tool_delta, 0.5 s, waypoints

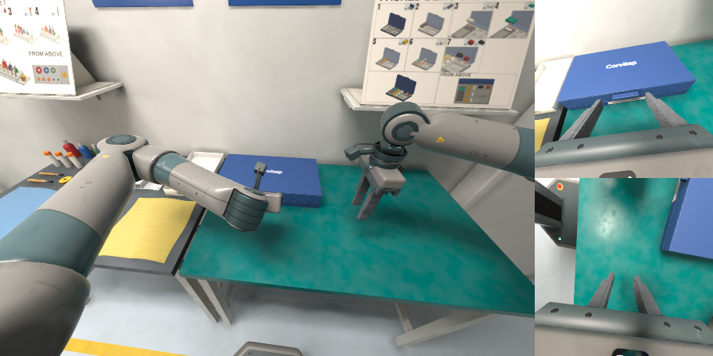R 270 410 346, 0 100 0, 7 0 100, 44. L -18 438 429, 9 63 77, 99 0 -12, 100. Base. Head 6 40. Camera 553, 0 65 76, 100 0 0

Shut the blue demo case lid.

R500500500 L515499466500475499500 B500500500 E500499
